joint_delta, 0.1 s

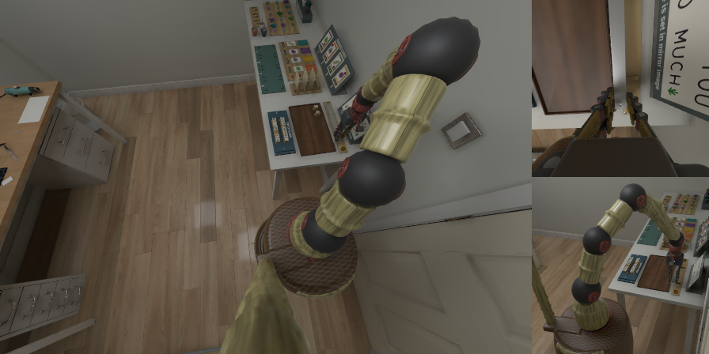R joints 39 24 24 97 2 35 -33, 471 -348 68, 1 1 -100, -12 -99 -1, 24. Torso joints 203. Base. Camera 31 172 870, 36 -9 -93, -25 -97 0

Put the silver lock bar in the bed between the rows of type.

R465478507524537506505488 B500500500
